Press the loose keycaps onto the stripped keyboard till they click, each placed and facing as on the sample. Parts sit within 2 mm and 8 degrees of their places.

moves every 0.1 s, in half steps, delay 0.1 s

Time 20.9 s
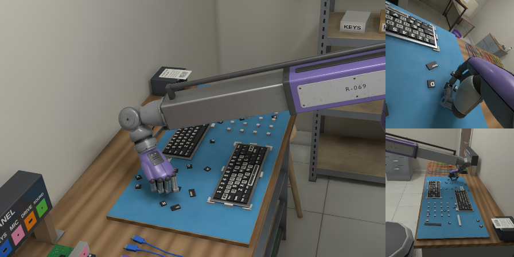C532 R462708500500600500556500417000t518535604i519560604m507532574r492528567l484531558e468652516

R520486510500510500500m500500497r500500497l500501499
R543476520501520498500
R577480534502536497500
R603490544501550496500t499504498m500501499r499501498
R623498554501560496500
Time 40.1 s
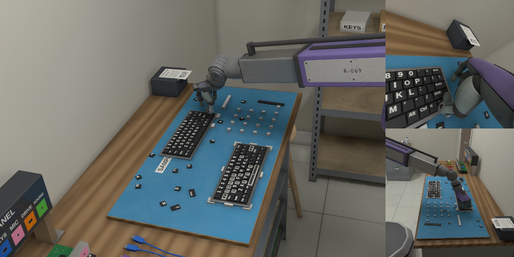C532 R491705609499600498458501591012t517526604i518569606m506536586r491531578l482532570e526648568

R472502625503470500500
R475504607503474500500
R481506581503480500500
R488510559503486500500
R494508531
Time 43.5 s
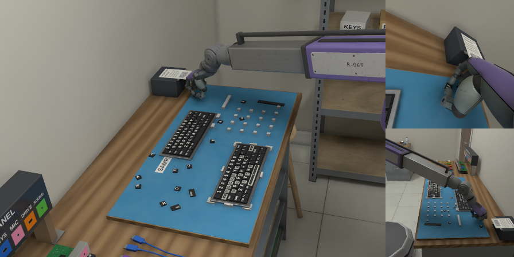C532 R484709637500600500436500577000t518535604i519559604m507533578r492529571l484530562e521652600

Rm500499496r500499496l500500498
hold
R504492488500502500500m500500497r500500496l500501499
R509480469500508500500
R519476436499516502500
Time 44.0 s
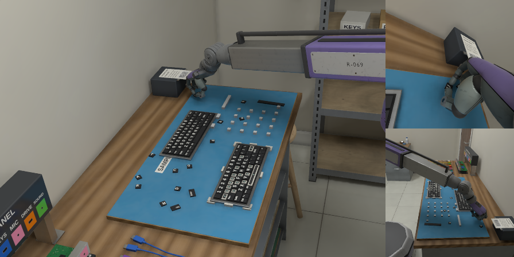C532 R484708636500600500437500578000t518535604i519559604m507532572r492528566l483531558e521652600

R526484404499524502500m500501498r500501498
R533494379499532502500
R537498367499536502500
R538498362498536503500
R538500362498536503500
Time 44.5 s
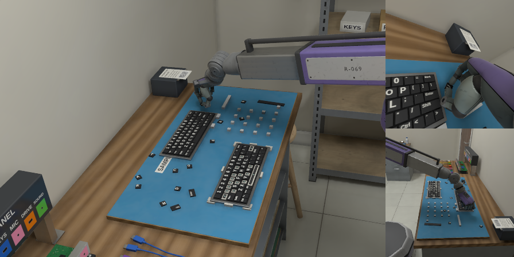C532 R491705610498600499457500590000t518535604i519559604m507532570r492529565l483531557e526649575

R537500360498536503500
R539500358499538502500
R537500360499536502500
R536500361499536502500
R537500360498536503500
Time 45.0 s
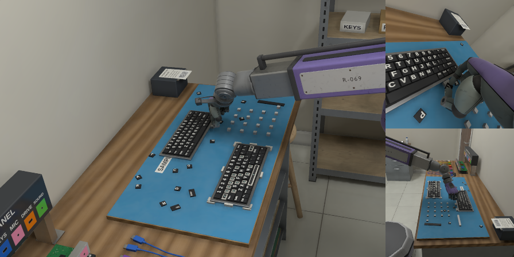C532 R500705577494600500486499599000t518535604i519559604m507533570r492529565l483531557e531648542

R537500360498538503500
R537500360498538503500
R536500358499538502500
R535502366497534500500
R532506383497530500500
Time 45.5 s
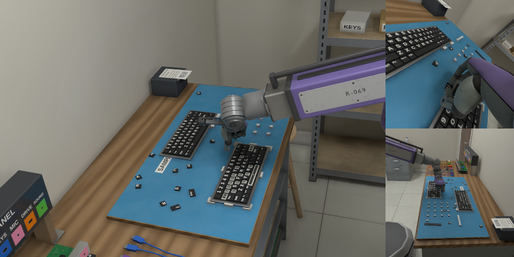C532 R509705543491600503517499598000t518535604i519559604m507533570r492529565l483531557e535647511

R526512407497524500500t498502498i501493496r499500498
R519514429497520500500
R511516456498512499500
R504516478498506499500
R500514493
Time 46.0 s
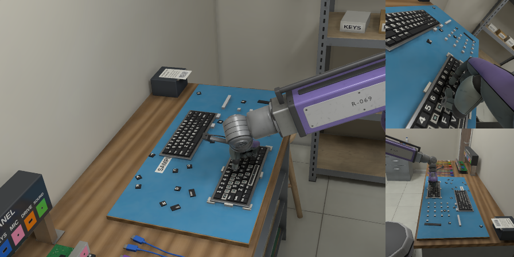C532 R514708525491599504533499594000t517535605i519559604m507533570r492529565l483531557e536649494

R500508500
R500504500
hold
hold
hold
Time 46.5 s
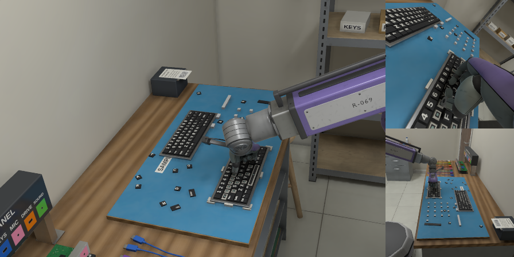C532 R514709524491600503534500594000t517535605i519559604m507533570r492529565l483531557e536651493

hold
R500500503
hold
R500500503
hold
R502500501
R502500501
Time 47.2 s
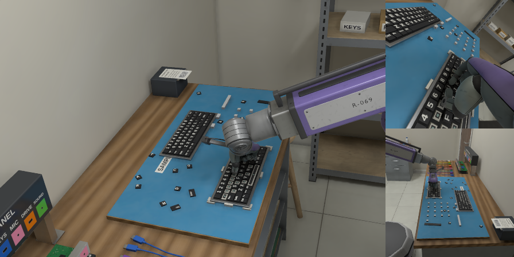C532 R514710524491600503534500594000t517535605i519559604m507533570r492529565l483531557e536651493

hold
R502500501499502502500t500501499i501497498r500500499l501500500
R502500501497508500500t500499500i500501500r501500500l501500500
R502498501497510500500r499500500l500500501
Rt500499500r499500500l500500501
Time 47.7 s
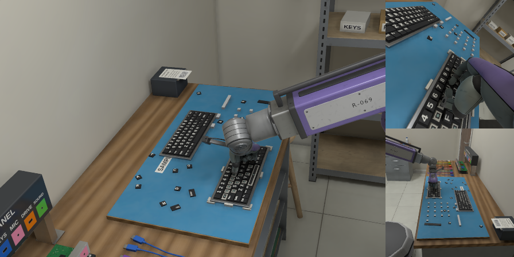C532 R514710524491600503535501593000t517534605i519559604m507533570r492529565l483531557e536651494

Rt500497500i499504501m500500503r499500503l499500504
R500496503t500494500i499507501m500501510l500500508
R497488510500498500500t500492501i499509501m500501507r500502509l500500505
R489476527498494499500t500495500m499503511l500501508
R478474554498488496500t500498499r500502506l500501505
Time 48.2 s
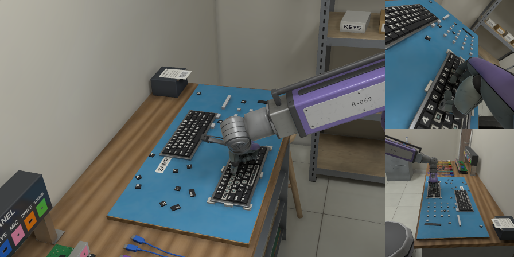C532 R514709525491600502538501593006t517528605i518566605m507533577r492529570l482531562e535650494

R468482581499482494500m500501503r500501504l500501506
R458492604499478494500m500501503
R452496617500474493500m500501503
R454500616500474493500l500501502
R459502602502476494500
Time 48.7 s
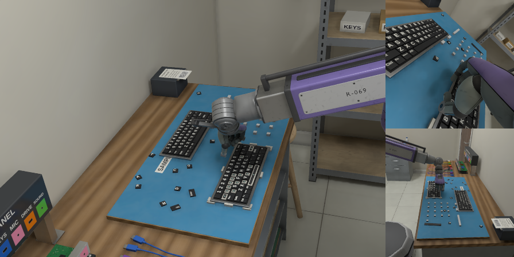C532 R506705545496600500524501597011t517526604i518570605m506535585r492531578l482532569e528647511

R467506583501480496500
R475510562502486497500
R485510539501492498500
R494506518
hold
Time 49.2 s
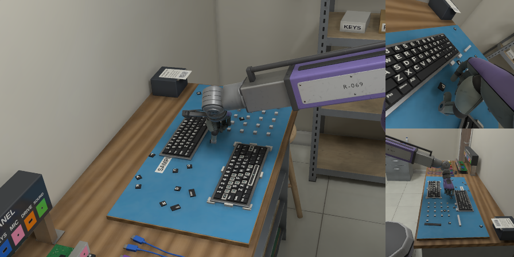C532 R498707563500600499509501600012t517526604i518570606m506536586r492531578l482532570e522649527

R500498500
hold
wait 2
R497514500t500503500i500496499
R494528501t500505500i500495499
R497532500i500495499
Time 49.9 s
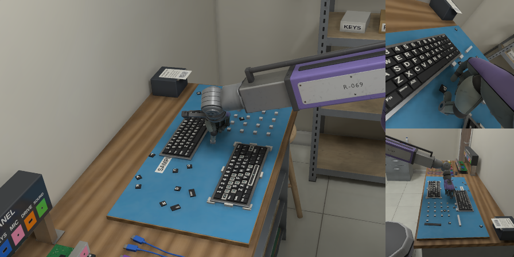C532 R497709564500600500509500600009t517528604i518568605m506536586r492531578l482532570e521650527

R500524500i500495500
Ri500496500
Rt500501500i501495499
R500502500t500502500i501496499
Rt500503500i500496499
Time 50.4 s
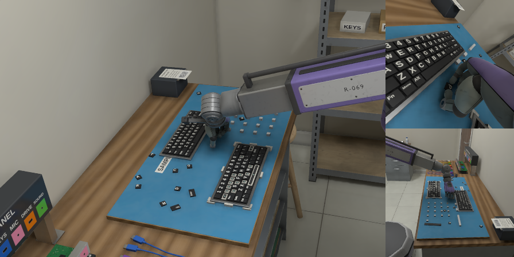C532 R497713564500600500509500600002t517532604i519561604m506536586r492531578l482532570e521655527

Rt500504500i500496500
Rt500500499i500499500
Rt501502498i501498499m500499498r500499497l501499498
R500500500t501503498m500498496r500499496l501499496
R500492500t501504499i501496499m500498496r500499496l502499496
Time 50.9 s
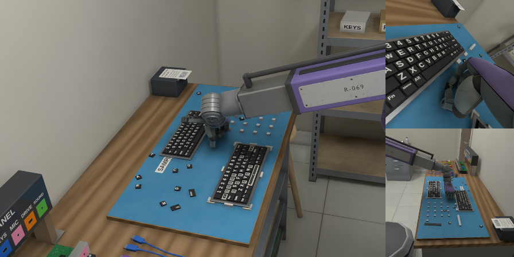C532 R497713564500600500509500600000t518533604i519559603m506535585r492531577l482532569e520655528

R500486500m500498496r500499496l502499496
R503476500t500504498i501494497m500498496r500499496l501500496
R503472500t500505497m500499496r500499496l501499496
R503480500i500494496m500499496r500499496l501500496
Rm501499496r500499496l501500496
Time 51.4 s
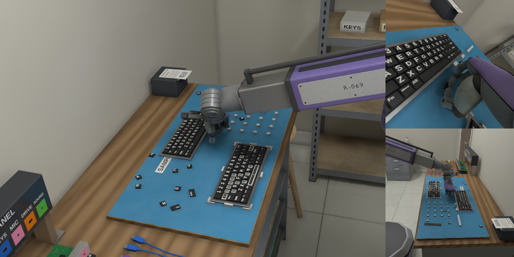C532 R497709564500600500509500600000t518535605i520559604m506533579r492529571l483531562e521651527

Rm501499496r500499496
Rm500499496r500499496l500500498
hold
R501496498502490501500t499505497m500500497r500500497l500500499
R504490495502476501500
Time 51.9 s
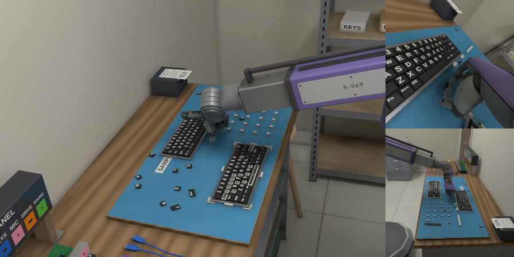C532 R497708564500600500508500600000t518535605i519559604m507531573r492528567l483531558e521651527

R507486490502456501500
R511482486499438502500m500501498r500501498
R512484481498422503500
R514490478498414503500
R516496477499410504500
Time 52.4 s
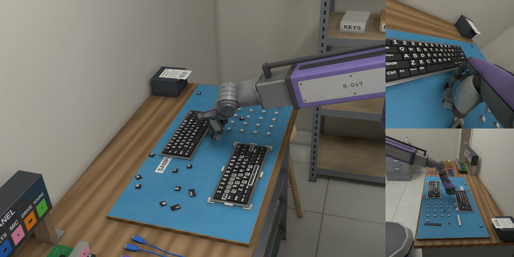C532 R499705560499600499462501593000t518535605i519559604m507532570r492529565l483531557e533648527

R517500478499410504500
R518500476498408503500
R520498477496408502500
R518498476495410504500
R520498475495408504500
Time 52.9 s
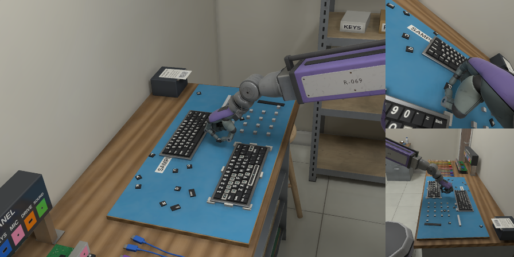C532 R503705555500600497409501542000t518535605i519559604m507532570r492529565l483531557e549647534

R522498471495408504500
R525498471494408501500
R525498471494410501500
R527498468494408501500
R528500466494408498500
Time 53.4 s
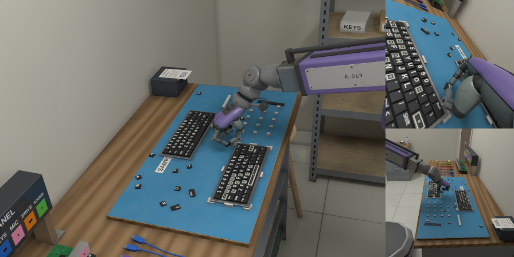C532 R509705548502600495405500468000t518535605i519559604m507532570r492529565l483531557e552647547

R530506465495408496500
R529508469495412496500
R528510471495422496500
R523508477495436496500
R517506481498452496500
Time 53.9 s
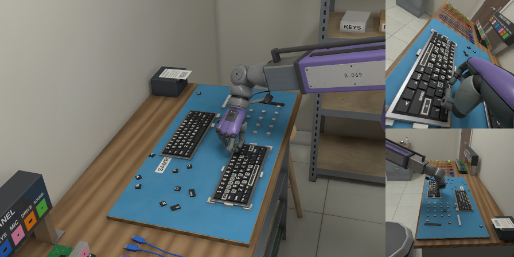C532 R515707540507600496449500414000t518535605i519559604m507532570r492529565l483531557e543649553

R511506489500470497500
R506510495498484499500
R501512498
R501508498
R501504498
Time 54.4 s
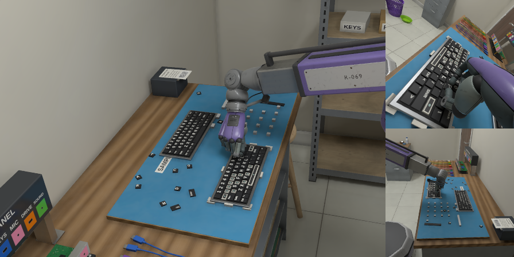C532 R517709538508600497466500406000t518535605i519559604m507532570r492529565l483531557e538652553

hold
hold
hold
R500500500503500500500t500503498i501497499
R501500498504500498500t501500500i500501500r500500501
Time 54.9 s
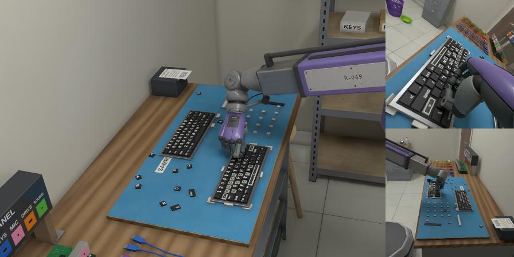C532 R517710538509600497466500406000t518535605i519559604m507532570r492529565l483531557e538652553

Rt500499500r500500501
Rr500500499
R502496501t499498500i499503501m500500503r500500501l500500502
R502492504t500495501i499506501m500501508r499501505l500499505
R503482520502498501500t500492499i499508501m500501506r499501506l499501508
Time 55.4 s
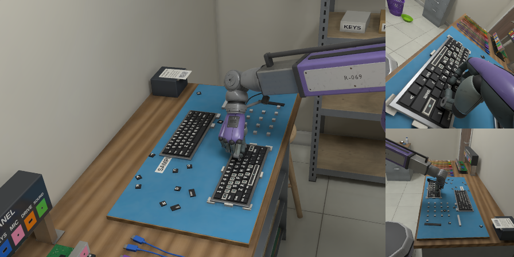C532 R518710538510600498466502406000t517533605i518561605m507532572r493529566l483531558e538652553

R503474542500496503500i499507500m499502510l500501506
R507476576500492503500m499502506r500501503
R508486605501488506500m499502507r500501503l500501502
R511494627501486506500m500501504r500501503l500501502
R512498635501486506500m500501503r499501503l500501502
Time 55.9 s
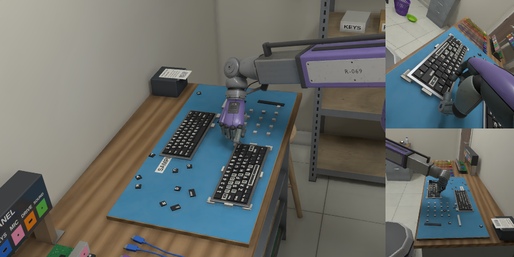C532 R519705554506600499472501404012t518526604i517570605m506535583r492530574l482531565e538649564

R512498638501486506500m500501503r499501503l500501505
R511500633502486507500m500501502
R512502623502486507500r500500502
R509504606502488504500
R507508579500490503500
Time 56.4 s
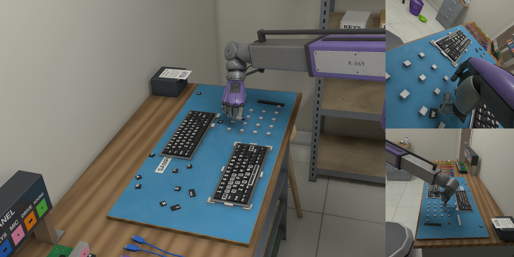C532 R521706586501600499483500401012t518526604i517570605m506536587r491532579l482532570e538649594

R504510556502494501500
R502506530
R501502511r500500499
hold
hold
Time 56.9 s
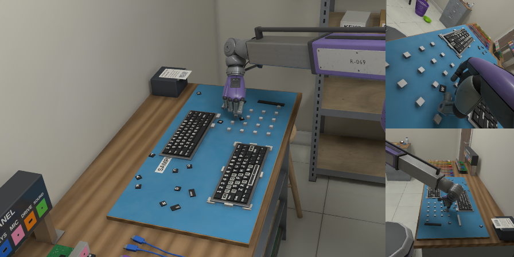C532 R522707596500600500486500401012t518526604i517570605m506536587r491532579l482532570e537651605

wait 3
R500498497
hold
hold
R501498498
hold
hold
R504512498500498500500t500503500i501497500
R507528498500496500500t500505500i501495500
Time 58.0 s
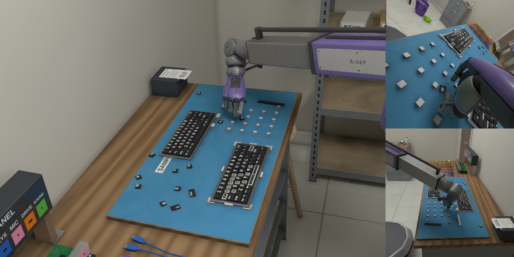C532 R522707596500600500486500401012t518526604i517570605m506536587r491532579l482532570e537651605

R506532499
R503524500t500503500i500495499
Rt500502500i500495499
R501502498i501495499
Rt500502500i501496500
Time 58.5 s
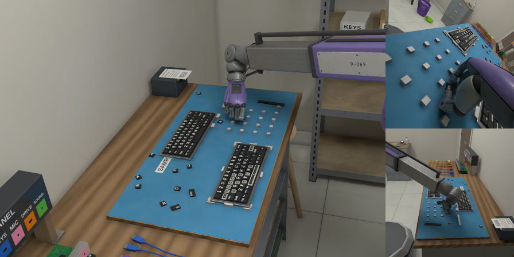C532 R523713596500600500488500401003t518531604i518563604m506536587r491532579l482532570e537656605

Rt500503500i501496500
Rt500504500i500496499
Rt500501499i500499499m500500499
Rt500503498i500497498m500499496r500499496l501499497
Rm500498496l501499496
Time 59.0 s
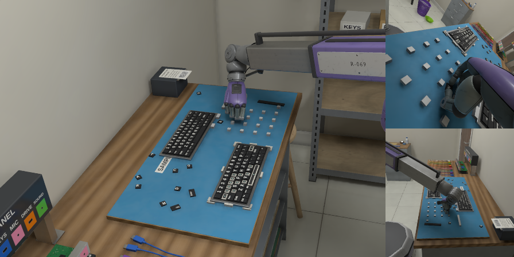C532 R523713596500600500488500401000t518533605i519559604m506536587r491532579l482532570e537656605

R500492500t501504498i501495498m500498496r500499496
R500484500t500504498m500498496r500499496l501499496
R501476498m500498496r500499496l501500496
R501472498m500499496r500499496
R501480498m500499496r500499496l501500496
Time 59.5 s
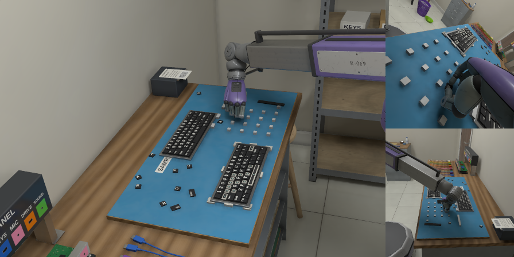C532 R523711596500600500488500401000t518534605i519559604m507533580r491530573l483531564e537654605

Rm500499496r500499496l501500496
Rm500499496r500499496l501500496
Rm500499496r500499496
Rm500500496r500500496
R495494494500508500500
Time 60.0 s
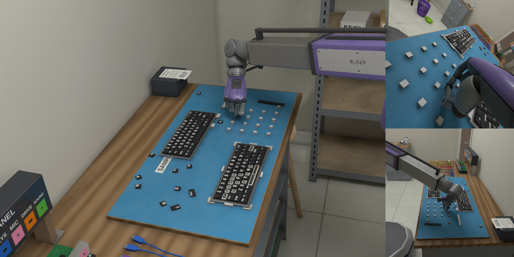C532 R523708596500600500488500401000t518535605i519559604m507532573r492528567l484531558e537652605

R485484486500524500500
R472480474500546500500m500501498r500500497
R459484461500568500500
R449490448498584499500
R445496440498592499500
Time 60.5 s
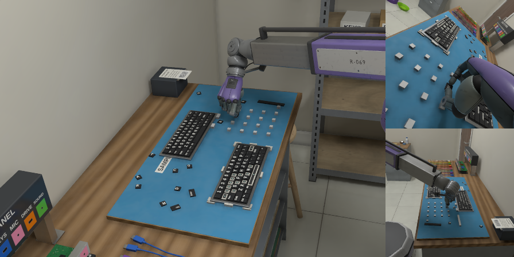C532 R517705591501600500455500411000t518535605i519559604m507533570r492528565l484531557e540649600

R446498433498596499500
R448498427497598500500
R453498421497598500500
R456498416499598502500
R461498409499598502500
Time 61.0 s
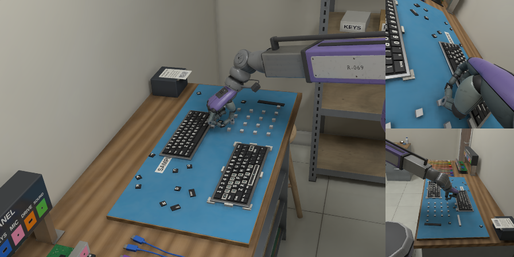C532 R504705574502600496405501470000t518535605i519559604m507533570r492528565l484531557e545648574

R469500403499598502500
R477500402499592502500
R483498404500586503500
R488498407500580503500
R496498411499576502500
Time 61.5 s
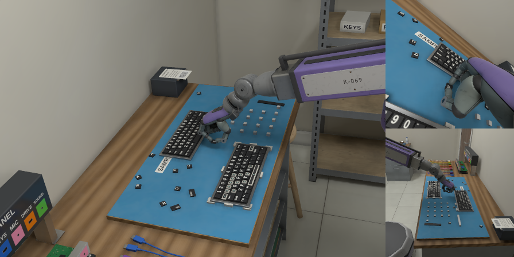C532 R497705551499600495411501546000t518535605i519559604m507533570r492528565l484531557e545647536

R501498410498576503500
R506498406498582503500
R514498397500590503500
R520498392500596503500
R527498390500598503500
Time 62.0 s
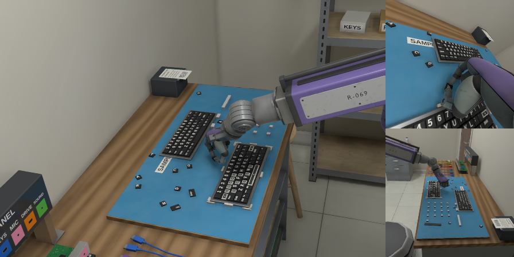C532 R498705527493600497460500592000t518535605i519559604m507533570r492528565l484531557e541647504

R529502396499592502500
R530508409500582500500
R528512428498566499500
R522512446498552499500
R514512468497534498500
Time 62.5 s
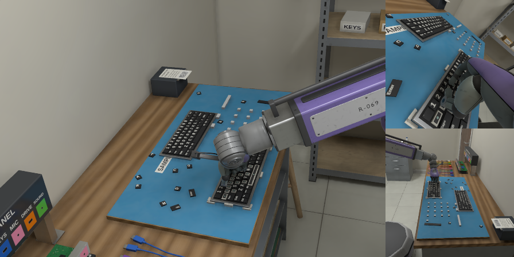C532 R505707505490599504526499596000t518535605i519559604m507533570r492528565l484531557e530649479

R507514485
R502512497
R502510501
hold
hold
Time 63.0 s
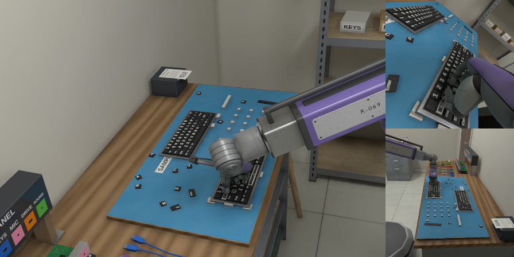C532 R506709502491600504537500593000t518535605i519559604m507533570r492528565l484531557e527651475

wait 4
R502500504
hold
hold
hold
R502498501499500502500t499502498i500496498
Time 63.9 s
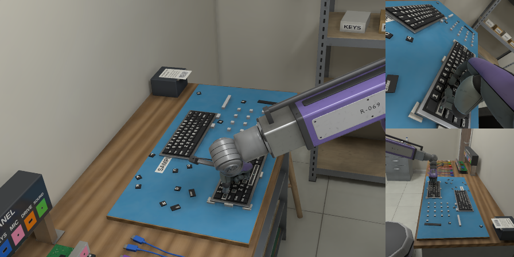C532 R506710503491600504537500593000t518535605i519559604m507533570r492528565l484531557e527652476

R502500501496500502500t500501499i500498499r500500499l500500501
Rt500499500i500501500r500501500l500501500
Rr499500500l501500500
R502496501t500498500i500501500r500500499l501500500
R502490501t500497500i500504501m500500503r500500503l499500502
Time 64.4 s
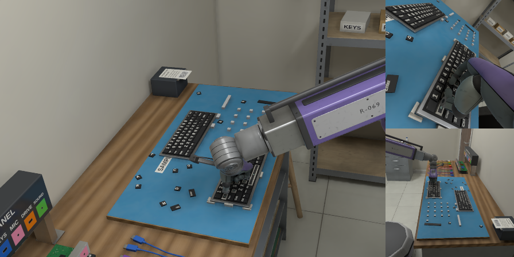C532 R506710503491600502537502593000t518534605i519560604m507533570r492529566l484532556e528651477

R502476501t500494500i499507501m500501510r500500505l499500506
R500464500t499493500i498508501m500502509r500502509l499500510
R500470500i499506500m500503509r500502508l499501507
R502484501m500501503l500501508
Rt500500499i500501500m500501503r499501503
